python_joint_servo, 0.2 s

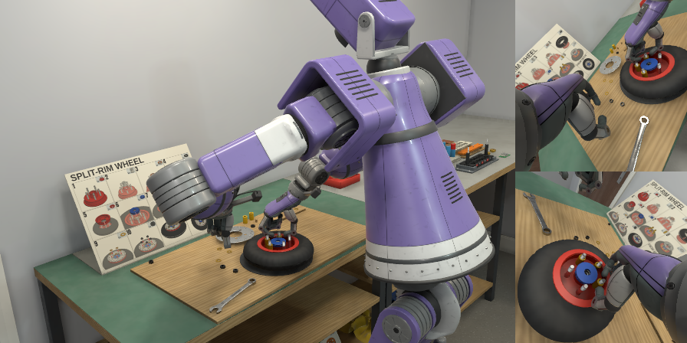R joints 61 40 -88 111 28 -49 40, 379 -24 54, 0 0 -100, 71 70 0, 14, tips 18 27 107, 18 67 108, 7 44 69, -10 41 61. L joints 55 73 -75 129 35 -44 41, 357 196 122, 0 0 -100, -86 50 0, 13, tips 17 -27 107, 17 -67 108, 7 -44 74, -10 -40 66. Torso joints 516. Base. Camera -591 967 709, 69 -65 -31, -70 -71 -5
right.servo_j([1.071, 0.701, -1.528, 1.946, 0.484, -0.847, 0.704])
right.gripper.move(0.014)
right.move_thumb(0.018, 0.027, 0.107)
right.move_index(0.018, 0.067, 0.108)
right.move_middle(0.007, 0.044, 0.069)
right.move_ring(-0.010, 0.041, 0.061)
left.servo_j([0.960, 1.271, -1.310, 2.255, 0.606, -0.769, 0.723])
left.gripper.move(0.013)
left.move_thumb(0.017, -0.027, 0.107)
left.move_index(0.017, -0.067, 0.108)
left.move_middle(0.007, -0.044, 0.074)
left.move_ring(-0.010, -0.040, 0.066)
torso.move(0.516)
base.move(0.000, 0.000, 0.000)

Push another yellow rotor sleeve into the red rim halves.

right.servo_j([1.086, 0.710, -1.521, 1.973, 0.501, -0.868, 0.703])
right.move_index(0.017, 0.067, 0.108)
right.move_middle(0.007, 0.043, 0.073)
right.move_ring(-0.010, 0.040, 0.065)
left.move_index(0.018, -0.066, 0.108)
left.move_ring(-0.010, -0.040, 0.065)
